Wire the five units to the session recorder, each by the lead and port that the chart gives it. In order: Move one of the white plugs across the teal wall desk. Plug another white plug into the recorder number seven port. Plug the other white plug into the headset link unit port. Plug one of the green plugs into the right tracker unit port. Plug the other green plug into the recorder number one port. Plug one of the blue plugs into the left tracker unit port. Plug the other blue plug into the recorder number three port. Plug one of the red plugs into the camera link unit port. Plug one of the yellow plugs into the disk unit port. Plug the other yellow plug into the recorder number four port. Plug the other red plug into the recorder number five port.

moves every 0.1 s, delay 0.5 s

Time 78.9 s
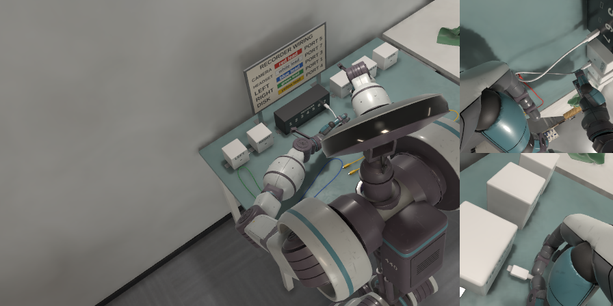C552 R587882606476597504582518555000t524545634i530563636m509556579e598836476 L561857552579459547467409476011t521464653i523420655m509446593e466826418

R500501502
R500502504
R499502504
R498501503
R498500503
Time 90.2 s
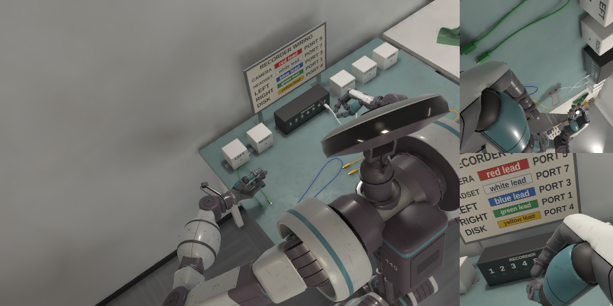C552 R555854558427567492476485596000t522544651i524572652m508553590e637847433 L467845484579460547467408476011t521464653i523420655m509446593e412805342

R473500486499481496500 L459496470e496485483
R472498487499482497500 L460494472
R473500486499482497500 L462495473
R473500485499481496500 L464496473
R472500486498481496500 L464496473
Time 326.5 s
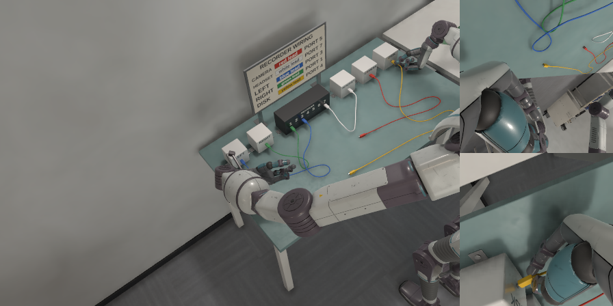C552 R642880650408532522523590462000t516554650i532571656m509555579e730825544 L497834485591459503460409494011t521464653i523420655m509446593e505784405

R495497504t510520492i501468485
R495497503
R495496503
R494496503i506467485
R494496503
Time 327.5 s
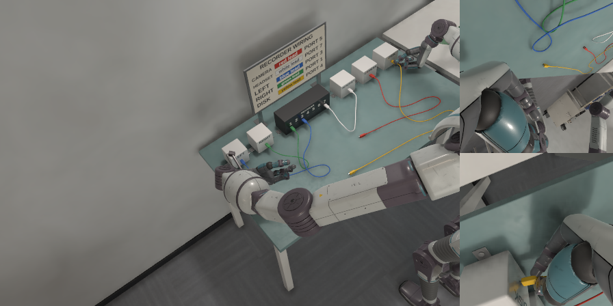C552 R642879650408532522523590462000t512554650i524571656m509556579e730825544 L497835485591459503460409495011t521464653i523420655m509446593e506784405

R496498504
R496499505
R496500505
R496499506
R495499506
R495499507
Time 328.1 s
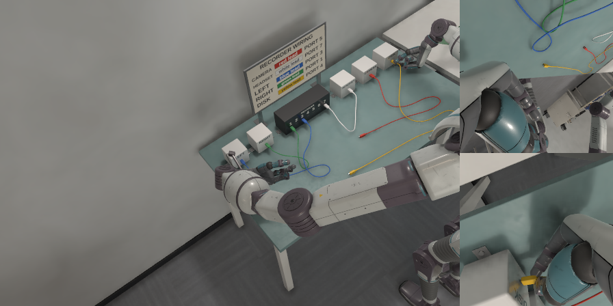C552 R642878650408533522523589462000t512553650i524571656m509556579e730825544 L497835485591459503460409495011t521464653i523420655m509446593e506784405

hold
R494498507
hold
hold
R494498507
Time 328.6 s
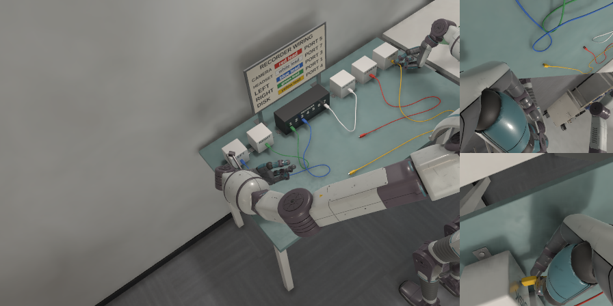C552 R642879651408532521523590462000t511554650i524571656m509556579e729825545 L497835484591459503460409495011t521464653i523420655m509446593e506784405

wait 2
R494498507500501502500
R495499507499501504500
R495499508499501505500
R495500508499500505500
R495499508499500505500
R495498507499501504500
R494497507501501500500
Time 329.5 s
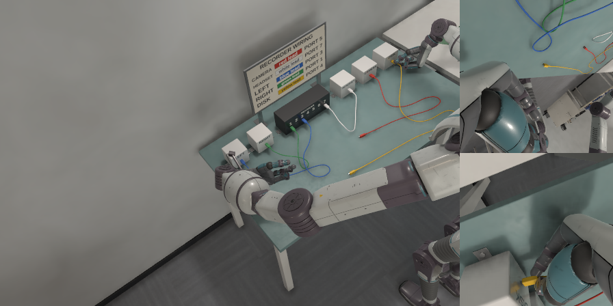C552 R642879651408532521522589461000t511554650i524571656m509556579e729824545 L497835484591459503460409494011t521464653i523420655m509446593e506784405

R494497507503500497500
hold
R494497507502501500500
hold
hold
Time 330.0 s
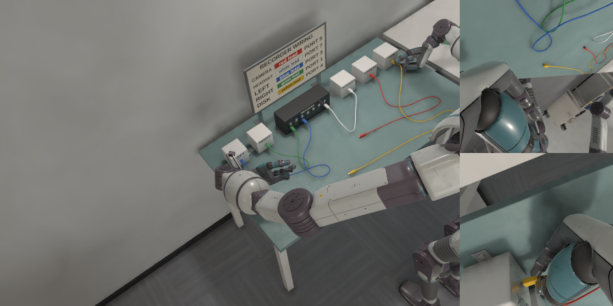C552 R642880651406526520516589457000t510555649i524571656m509556579e727825545 L497835484591459503460409495011t521464653i523420655m509446593e506784405

R494498507500501503500
R494498507498501505500
R495498508497500507500
R495499508496500508500
R494499508496501508500
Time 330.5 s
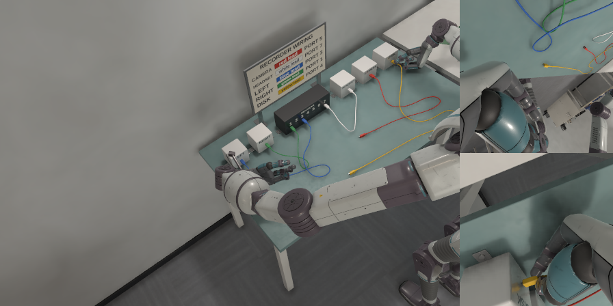C552 R642880651407529521519589459000t510555649i524571656m509556579e728824545 L497835484591459503460409495011t521464653i523420655m509446593e506784405

R494498507497501507500
hold
R495496505
R495496505502501499500
R495496505503501498500
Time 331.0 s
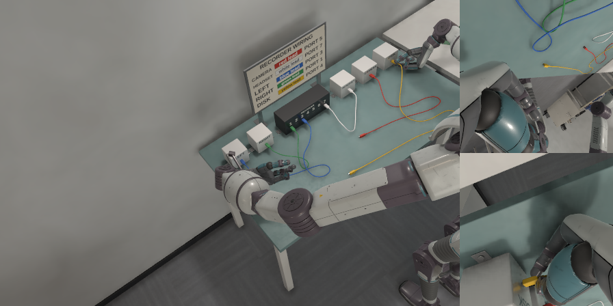C552 R643880652404522519511588454000t510555649i524571656m509556579e725824546 L497835484591459503460409495011t521464653i523420655m509446593e506784405

hold
hold
R497497503t514519493i506469487
R499499501t513516495i505472489
R500500500t513515495i505475490
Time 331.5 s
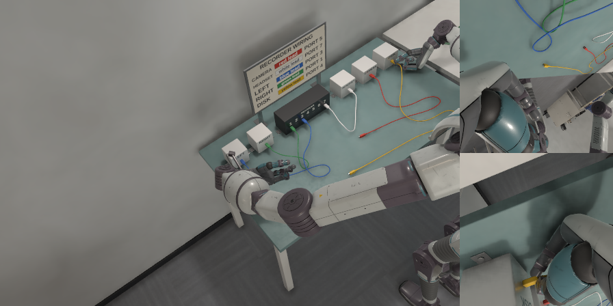C552 R642880652404518519507587451000t510555649i524571655m509556579e723824547 L497835485591459503460409495011t521464653i523420655m509446593e506784405

R501501499t513514496i504476491
R501500499501500500500i502478491
Rt510513496i499480492
Rt511514496
hold
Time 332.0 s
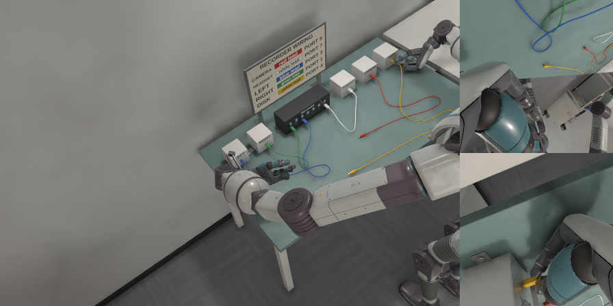C552 R642880652404519519508587452000t510554650i524570656m509556579e724824546 L497835485591459503460409495011t521464653i523420655m509446593e506784405

Rt512514496i503481493
R500499501i503482493
Rt511507498i502489495m500499503
R499498502t510495501i500502499m500500507
Rt509487502i499511500m500499512
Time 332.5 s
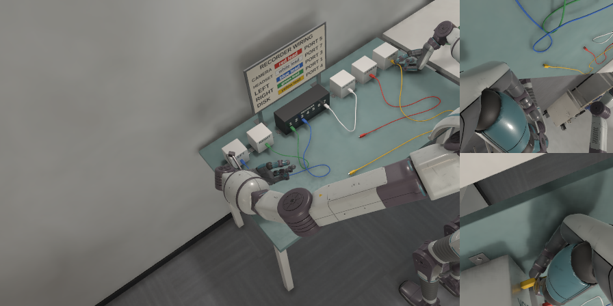C552 R642881651404519519508588453000t511551651i524568655m509556579e725825545 L497835485591459503459409495011t521464653i523420655m509446593e506784405

R501497502t509486502i498512500m500499510
R503498501t506489501i498511500
R504498502t502496501i499504500m499500502
R505499501
R506498500t499501500i500499500m500500501
R511498499i500499500
